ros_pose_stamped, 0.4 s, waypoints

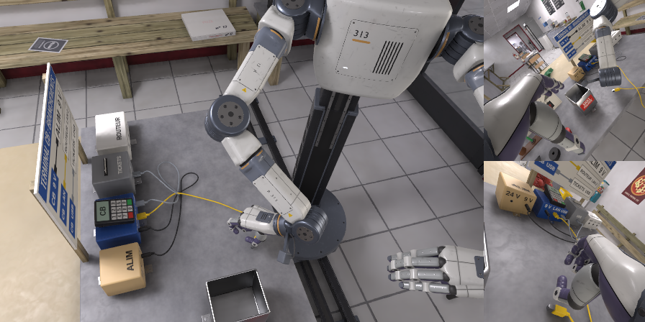R 506 -251 892, 1 -33 -94, -27 -91 31, 11, tips 17 28 106, 18 66 108, 7 43 75, -10 40 66, -21 39 60. L 652 93 1179, -12 -33 -94, -2 94 -33, 96, tips 15 12 123, 21 -106 124, 4 -106 125, -13 -107 122, -28 -104 102. Base. Camera 956 -214 1774, -63 -7 -77, -18 98 6
right_pose: {position: {x: 0.5063, y: -0.2513, z: 0.8921}, orientation: {x: 0.977, y: -0.134, z: 0.029, w: 0.163}}
right_gripper: {position: 0.0111}
right_thumb: {thumb_x: 0.0174, thumb_y: 0.0284, thumb_z: 0.1063}
right_index: {index_x: 0.0176, index_y: 0.0656, index_z: 0.1076}
right_middle: {middle_x: 0.0066, middle_y: 0.0433, middle_z: 0.0746}
right_ring: {ring_x: -0.0096, ring_y: 0.0405, ring_z: 0.0657}
right_little: {little_x: -0.0210, little_y: 0.0390, little_z: 0.0597}
left_pose: {position: {x: 0.6519, y: 0.0931, z: 1.1789}, orientation: {x: 0.002, y: -0.984, z: 0.167, w: 0.059}}
left_gripper: {position: 0.0960}
left_thumb: {thumb_x: 0.0151, thumb_y: 0.0120, thumb_z: 0.1231}
left_index: {index_x: 0.0211, index_y: -0.1057, index_z: 0.1242}
left_middle: {middle_x: 0.0040, middle_y: -0.1062, middle_z: 0.1253}
left_ring: {ring_x: -0.0125, ring_y: -0.1069, ring_z: 0.1216}
left_little: {little_x: -0.0281, little_y: -0.1044, little_z: 0.1022}
base: {forward: 0.0000, left: 0.0000, turn_left: 0.000}

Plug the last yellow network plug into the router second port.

right_pose: {position: {x: 0.4851, y: -0.1838, z: 0.8492}, orientation: {x: 0.978, y: -0.113, z: 0.017, w: 0.174}}
right_gripper: {position: 0.0112}
right_thumb: {thumb_x: 0.0174, thumb_y: 0.0282, thumb_z: 0.1063}
right_index: {index_x: 0.0172, index_y: 0.0654, index_z: 0.1073}
right_middle: {middle_x: 0.0066, middle_y: 0.0433, middle_z: 0.0747}
right_little: {little_x: -0.0216, little_y: 0.0388, little_z: 0.0597}
left_pose: {position: {x: 0.6516, y: 0.0926, z: 1.1791}, orientation: {x: 0.002, y: -0.984, z: 0.167, w: 0.059}}
